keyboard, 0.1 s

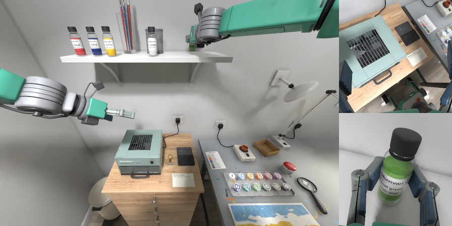R 114 5 657, -9 17 98, 100 0 9, 31. L -186 260 363, 53 66 54, 85 -37 -38, 116. Base. Head 0 33. Camera 741, 0 55 84, 100 0 0

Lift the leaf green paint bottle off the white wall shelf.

R> r8 x31
